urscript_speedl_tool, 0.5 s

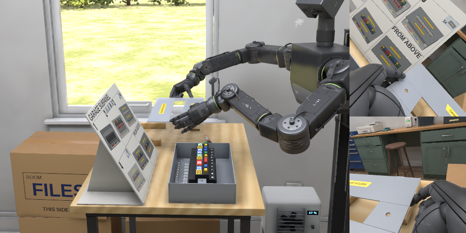R 16 508 2027, -3 67 -74, -100 2 6, 53, tips 14 -7 102, 13 80 105, 5 36 62, -9 34 56, -18 32 50. L 23 479 1708, -58 33 74, 66 -34 67, 81, tips 13 11 103, 20 -99 100, 5 -90 105, -11 -96 100, -33 -94 81. Base. Camera 619, 0 27 96, 100 1 0

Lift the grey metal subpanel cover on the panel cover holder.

speedl(in_tool([-0.063, 0.125, 0.007, 0.00, 0.00, 0.00]), a=5) # right
rq_move(90) # right
set_thumb([0.000, 0.000, 0.000]) # right
set_index([0.001, -0.004, 0.002]) # right
set_middle([0.000, 0.000, 0.000]) # right
set_ring([0.000, 0.000, 0.000]) # right
set_little([0.000, 0.000, 0.000]) # right
speedl(in_tool([0.017, -0.069, 0.135, 0.25, -0.14, -0.11]), a=5) # left
rq_move(0) # left
set_thumb([0.000, 0.000, 0.000]) # left
set_index([-0.010, 0.002, 0.001]) # left
set_middle([-0.014, -0.003, -0.001]) # left
set_ring([0.000, 0.000, 0.000]) # left
set_little([0.000, 0.000, 0.000]) # left
set_base([0.000, 0.000, 0.000])
